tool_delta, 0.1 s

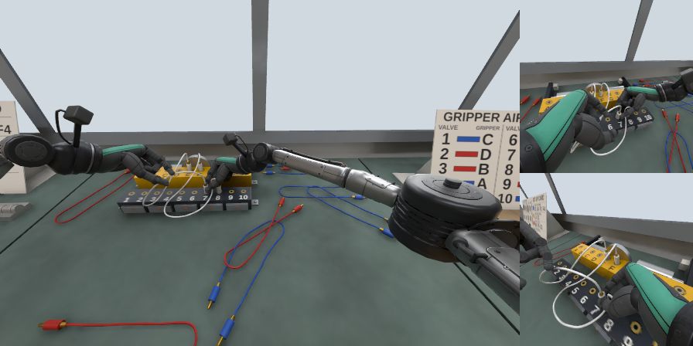R -156 363 442, -63 71 -32, -45 1 89, 2, tips 16 34 125, 16 57 126, 7 45 63, -10 43 56, -22 42 51. L -230 277 374, 68 73 4, 5 0 -100, 15, tips 15 -26 124, 15 -68 126, 6 -43 74, -10 -40 66, -22 -39 59. Base. Camera 429, 1 58 82, 100 -1 0

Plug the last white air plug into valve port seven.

R498499502501500500498t500498499i500505499m499499509r500497505l501498506 L500499487499486501502t500502500i500498500m500500500r500501500l500500500 B500500500
